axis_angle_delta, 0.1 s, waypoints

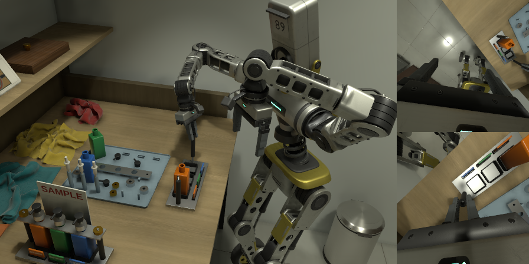R 325 -219 153, -13 23 -96, 87 49 -1, 17. L 370 235 443, 0 0 -100, 0 -100 0, 110. Base. Camera 820 892 977, -35 -76 -55, -92 40 4

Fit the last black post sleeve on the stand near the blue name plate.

right position: 0.0 0.0 -3.5; rotation: -0.66 -0.74 -0.14 0.7; gripper: 1.3
left position: 0.0 0.1 0.0
base: 0.0 0.0 0.0
